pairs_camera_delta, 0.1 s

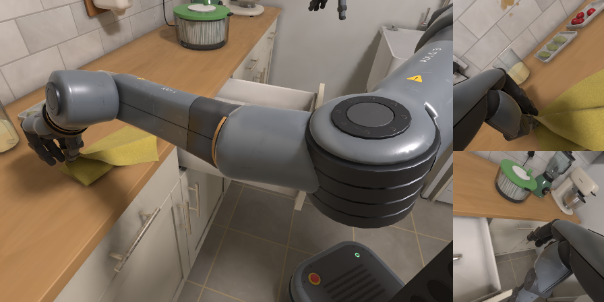R 301 -419 791, -3 77 64, -44 -59 68, 96, tips 17 -13 122, 29 106 124, 6 107 125, -18 107 121. L -323 3 531, -21 69 69, 86 47 -21, 0, tips 16 -32 123, 23 -45 123, 6 -45 123, -13 -47 121. Camera 570, 3 -77 -64

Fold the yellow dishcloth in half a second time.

R: position x=+0 y=+0 z=+0 | L: position x=-21 y=+4 z=+14 rotation rx=-4.4 ry=+6.2 rz=-5.2 thumb thumb_x=+2 thumb_y=-8 thumb_z=-2 index index_x=+0 index_y=+4 index_z=-1 middle middle_x=+0 middle_y=+0 middle_z=+0 ring ring_x=+0 ring_y=-1 ring_z=+0
